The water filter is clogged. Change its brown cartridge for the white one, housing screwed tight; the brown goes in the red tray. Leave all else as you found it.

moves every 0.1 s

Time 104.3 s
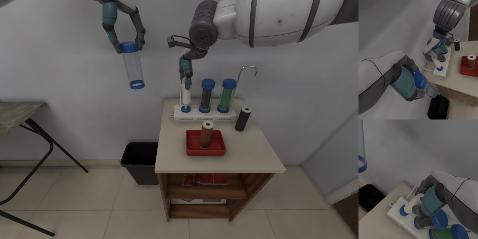C541 R508568393500600500483500599029t522532653i531581654m506582654e610491307 L457527380500600500428500430049t521477653i530407654m506408654e362508286

R500512500e504516505
R500513500e505518505
R500511500e503516505
R500510500 Lt503466491i499522495m502510498
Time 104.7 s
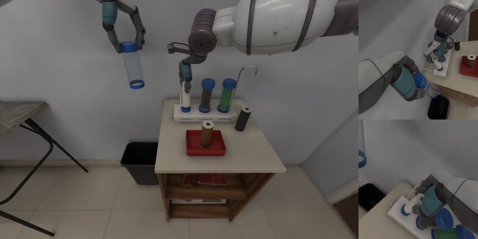C541 R508572393500600500483500599029t522532653i531581654m506582654e611497309 L457527380500600500428500430049t521477653i530407654m506408654e362508286

R500509500
R500508500
R500507500
hold
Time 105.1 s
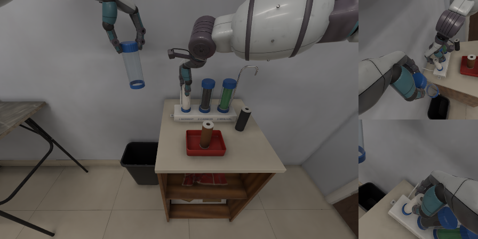C541 R508576393500600500483500599029t522532653i531581654m506582654e612499310 L457527380500600500428500430049t521477653i530407654m506408654e362508286

hold
hold
R500501500t503524493i498484495m500491497
Rt501508498i499495498m500497499
Rt500499500i501500500m500501500
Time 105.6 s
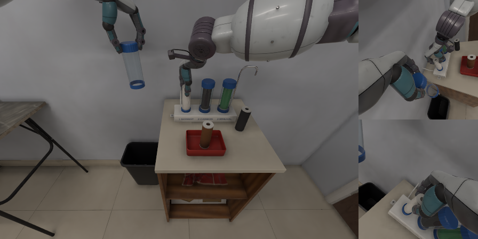C541 R508576393500600500483500599030t522531653i530582654m505582654e612499310 L457527380500600500428500430049t521477653i530407654m506408654e362508286

Ri501500500
Ri500501500
Rt501500500m500501500
Rt500498500i500503500m500503500
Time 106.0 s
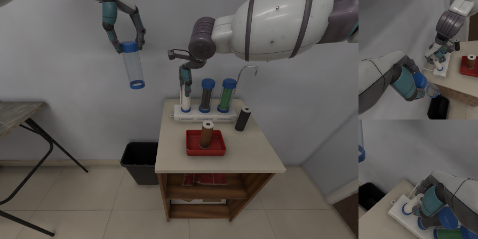C541 R508576393500600500483500599034t522529653i531584654m505584655e612499310 L457527380500600500428500430049t521477653i530407654m506408654e362508286

Rt500494500i500507500m500508500
Rt499491500i499511500m501511500
Rt499490500i499511500m500511500
Rt499494500m500506500
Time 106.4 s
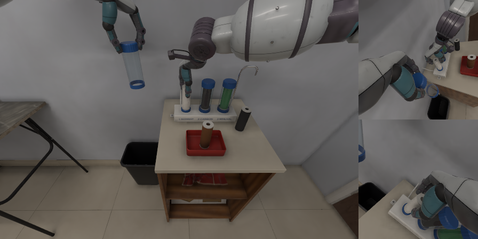C541 R508576393500600500483500599053t521521653i530594654m506595655e612499310 L457527380500600500428500430049t521477653i530407654m506408654e362508286

hold
hold
hold
R500499500 L501500500
R500493500 L505500501500498500500
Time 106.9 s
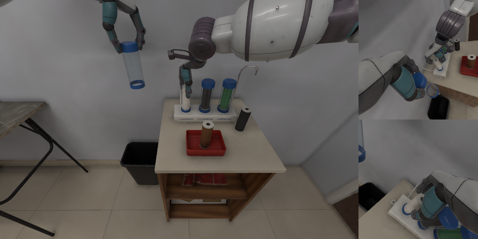C541 R508576393500600500483500599058t521518653i530597654m506597655e612499310 L457527380500600500428500430049t521477653i530407654m506408654e362508286

R500485500 L511499502500496500500
R500475500 L517499504500494500500
R501468499 L522499505500492500500
R502460496500501500500e502485492 L526500506500489500500
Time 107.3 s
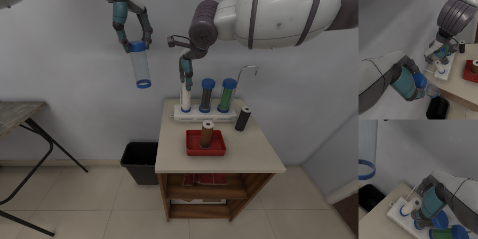C541 R508565393500600500484500599058t521518653i530597654m506597655e612494308 L465527382500600500436500424049t521477653i530407654m506408655e365506289

R506457492500502500500e507484488 L528500506500487500500
R516465480500502500500e518487482 L530499507501485500500
R527478468500503500500 L530499507501483500500
R534489461499503500500 L531499507501482500500
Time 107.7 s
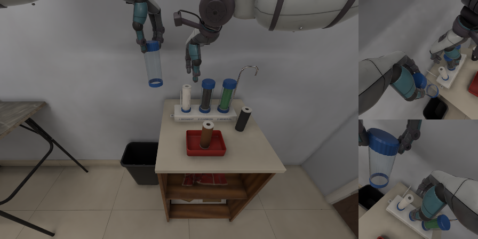C541 R514553385500600501487499599059t521518653i530597654m506597655e619489301 L475527384500600500451500413049t521477653i530407654m506408655e373501294

R536496459499503500500 L531499507500482501500e528479513
R536499460499503500500 L530499507500481501500
R536501461499504500500 L530499507501481500500
R539500464499504500500e536511467 L530499507501482500500
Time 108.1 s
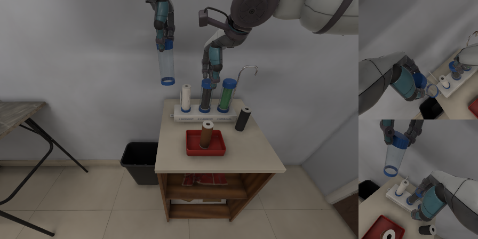C541 R530552367499600501492499600059t521518653i530597654m506597655e634490288 L489527387501600500479500402049t521477653i530407654m506408655e385493299

R542500467499504499500e537516466 L529500507501482500500
R546500473499504499500 L530500507500483501500
R548500478499504500500 L530500507500484501500e538484512
R549500481499503500500 L528500507500486501500t504466491m501511497e537486511
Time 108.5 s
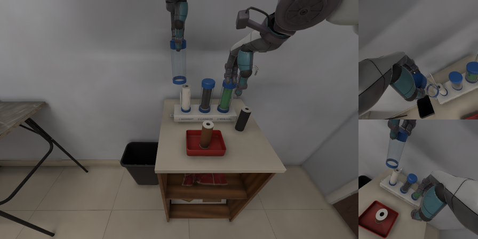C541 R548551356499600501498499600059t521518653i530597654m506597655e648497273 L501527390500600499503499400049t521477653i530407654m506408655e399487305

R547499483499502500500 L525499506501488500500e533489509
R541500484499502499500 L520503505501491500500
R535500487499502499500 L514506504500494500500
R528500490 L507508502500496501500
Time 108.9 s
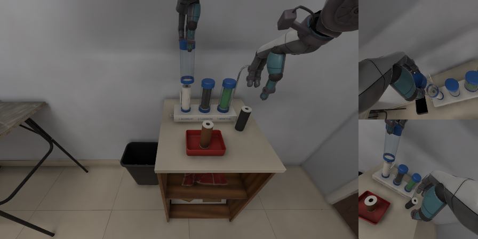C541 R565551350500600500500500600059t521518653i530597654m506597655e659506258 L508528392500600500515500401049t522477653i530407654m506408654e410485308

R522499492500501500500 L503508501500497500500
R512500495 L501505500
R504500498
hold
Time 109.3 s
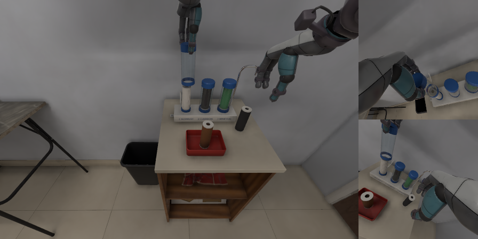C541 R569551348499600500501500600059t521518653i530597654m506597655e662510253 L509530392500600500517500401049t522477653i530407654m506408654e411485309

hold
L498500500
L496500501
L496503501
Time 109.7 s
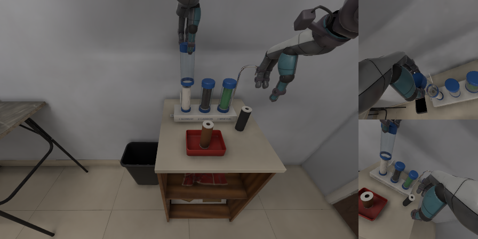C541 R569551348500600500501500600059t521518653i530597654m506597655e662510253 L508530392500600500516500401049t522477653i530407654m506408654e411485308

L498506501500499500500
L500512500500496500500
L500516499500491500500e507500503
L500522499500481501500e517498505
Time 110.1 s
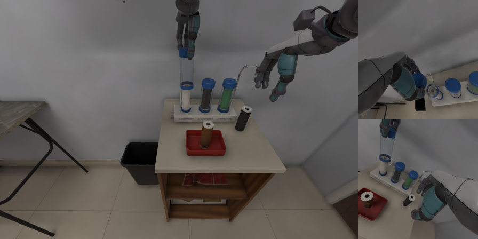C541 R569551348500600500501500600059t521518653i530597654m506597655e662510253 L507536392500600500525500403049t522477653i530407654m506408654e412487309

L501526499500470501500e529498508
L502531498500463501500e537503512
L502532499500460501500e540507513
L501532499500459501500e543511514
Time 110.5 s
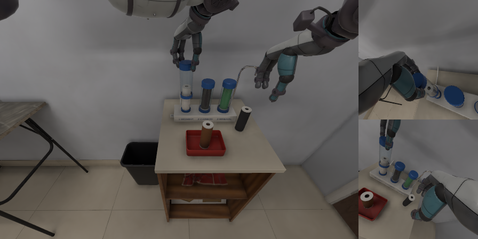C541 R569551348500600500501500600059t521518653i530597654m506597655e662510253 L508548392501600500570500428049t522477653i530407654m506408654e424488313

L501531498500459501500e542516514
L502529498499459501500e543520514
L502526499499459501500e544515510
L502523499499459501500e546506505
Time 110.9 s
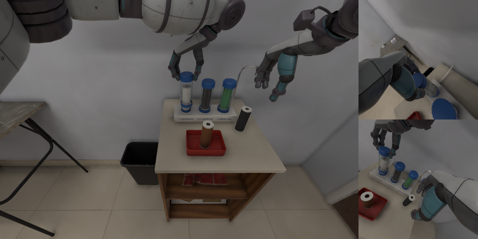C541 R569551348500600500501500600059t521518653i530597654m506597655e662510253 L508559391501600500598499478049t522477653i530407654m506408654e440494318

L502518499499459501500e545505503
L502512499500462501500e537511504
L502509500500468501500e531510502
L501506500499481501500e521503499
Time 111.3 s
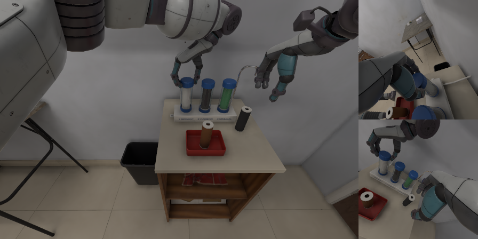C541 R569551348500600500501500600059t521518653i530597654m506597655e662510253 L508565392500600501596499528049t524478653i531407654m507409654e455497319

hold
L501500496500499500500
hold
hold
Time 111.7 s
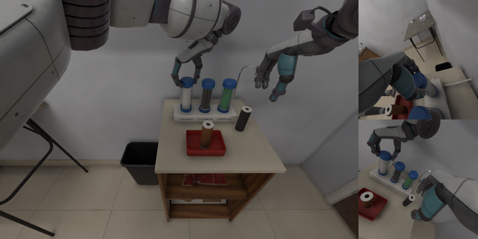C541 R569551348500600500501500600059t521518653i530597654m506597655e662510253 L509565392500600501596500529049t522477653i531407654m507409654e458497319

L501502496499503500500
L501504496499510500500e489504502
R500499499 L501504497499527499500e478493499
L501504498499544499500e466481494
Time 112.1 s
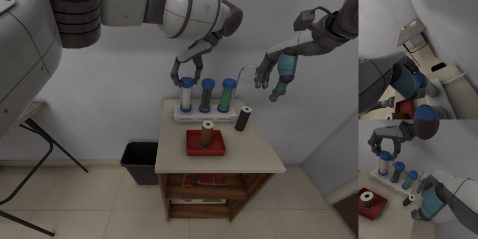C541 R569551348499600500501500600059t521518653i530597654m506597655e662510253 L509565392500600500600500505049t525477653i530407654m506409654e454496319

L500504498500554500500e455479492
L501503498500556500500
L501504499500556499500
L501504499500557499500t499467491i499523495m500509497e435509495
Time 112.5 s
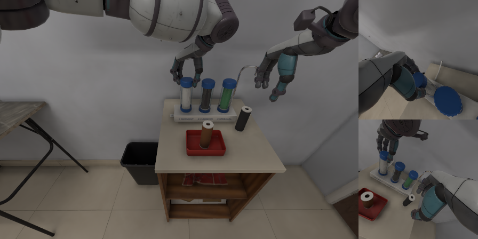C541 R569551348499600500501500600059t521518653i530597654m506597655e662510253 L509565392499600500575501434049t524476653i530406654m506409654e435489316

L500503499500557499500e433516494
L500503500499556499500
L500503499499555498500e440516488
L500503500500554498500
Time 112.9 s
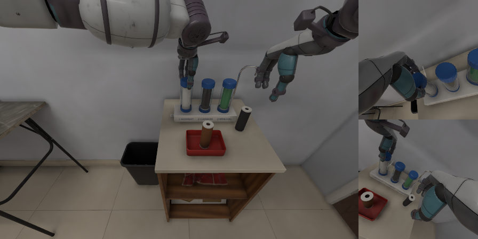C541 R569551348499600500501500600059t521518653i530597654m506597655e663510253 L509565392499600500508500400049t523476653i530406654m505408654e411495313

L500503500500550498500e455524491
L500503500500545498500
L500503501499542498500e473526496
L500503501499540499500
